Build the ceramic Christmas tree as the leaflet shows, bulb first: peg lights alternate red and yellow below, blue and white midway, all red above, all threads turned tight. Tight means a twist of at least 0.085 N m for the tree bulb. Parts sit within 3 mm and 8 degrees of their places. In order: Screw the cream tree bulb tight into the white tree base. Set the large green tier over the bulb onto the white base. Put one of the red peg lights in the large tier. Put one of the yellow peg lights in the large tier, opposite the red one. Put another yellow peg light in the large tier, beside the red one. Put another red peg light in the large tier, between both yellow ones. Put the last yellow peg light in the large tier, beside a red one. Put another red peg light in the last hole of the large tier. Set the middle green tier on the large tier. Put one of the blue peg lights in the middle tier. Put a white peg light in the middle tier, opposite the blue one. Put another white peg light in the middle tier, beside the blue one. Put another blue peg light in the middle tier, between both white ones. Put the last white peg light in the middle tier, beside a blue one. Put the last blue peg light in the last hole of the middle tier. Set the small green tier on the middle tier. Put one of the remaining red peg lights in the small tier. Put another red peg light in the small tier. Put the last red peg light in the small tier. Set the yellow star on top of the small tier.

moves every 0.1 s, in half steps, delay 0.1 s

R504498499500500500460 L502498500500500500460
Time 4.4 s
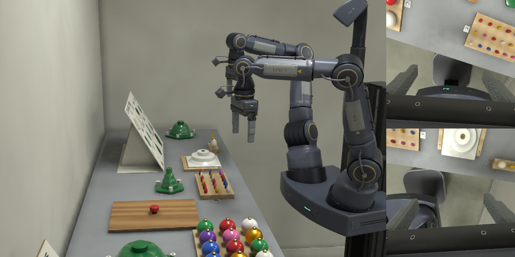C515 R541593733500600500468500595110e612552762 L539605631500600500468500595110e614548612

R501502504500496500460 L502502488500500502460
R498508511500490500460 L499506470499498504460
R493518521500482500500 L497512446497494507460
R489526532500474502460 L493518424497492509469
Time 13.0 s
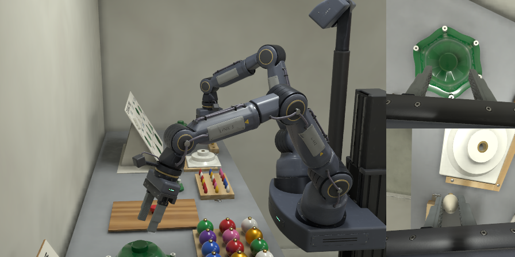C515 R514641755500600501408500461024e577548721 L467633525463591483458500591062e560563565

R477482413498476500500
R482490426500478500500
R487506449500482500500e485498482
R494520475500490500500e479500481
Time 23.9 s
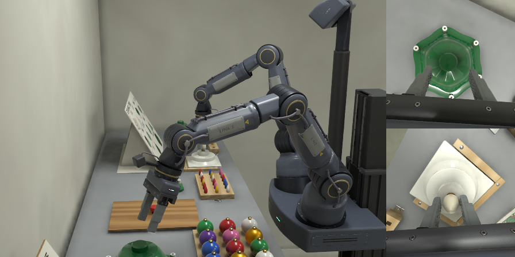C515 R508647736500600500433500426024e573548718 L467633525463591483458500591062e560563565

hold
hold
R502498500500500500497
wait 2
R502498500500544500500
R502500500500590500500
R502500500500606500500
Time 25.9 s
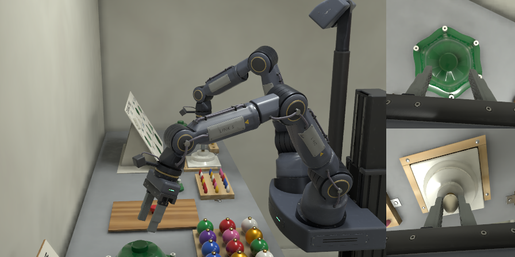C515 R508647736500600499526500597024e560551692 L467633525463591483458500591062e560563565

R502500502502606500500e462526443
R502500502500606500500
R502500502500606500500
R503500504500608500500e459540448
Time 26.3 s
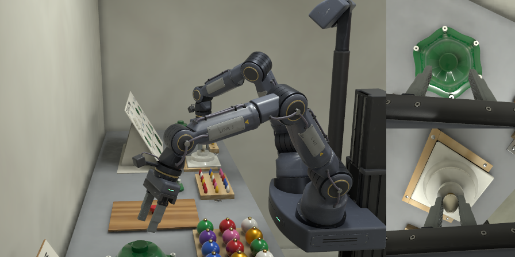C515 R508647736500600500588500548024e553556680 L467633525463591483458500591062e560563565

R503500504500608500500
R503500504502604500500
R503500504502606498500
R505500503500606500500e460546466
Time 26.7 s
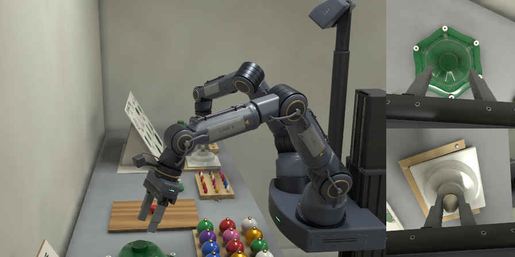C515 R508647736500600500595500469024e545565671 L467633525463591483458500591062e560563565

R504500501500606500500
R504500501500606500500
R504500501500608500500e467552475
R504500501500606498500
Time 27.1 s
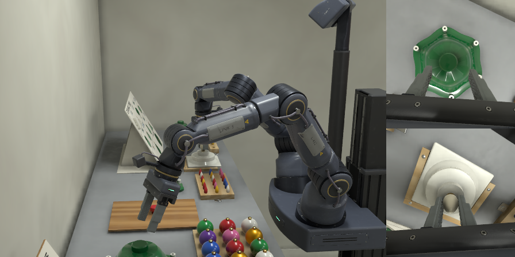C515 R508647736499600500542500409024e537575665 L467633525463591483458500591062e560563565

R502500502500606498500
R502500502500608500500e471548487
R502500502500606500500
R502500500500608498500
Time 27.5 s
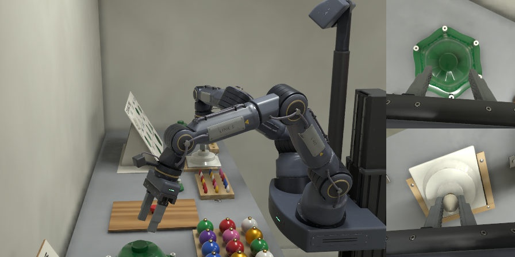C515 R508647736499600500464500407024e532585662 L467633525463591483458500591062e560563565

R502500500500600500500e477544494
R502500500500560500500
R502498500500520500500
hold
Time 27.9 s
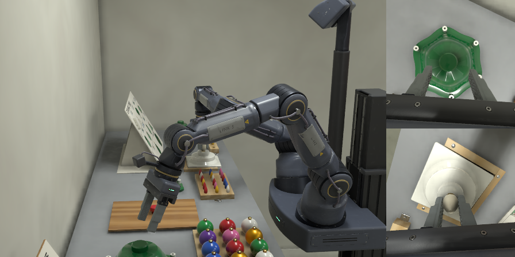C515 R508647736500600500419500442024e529591661 L467633525463591483458500591062e560563565

R502498500500500500500
hold
R502498500500500500508
hold
hold
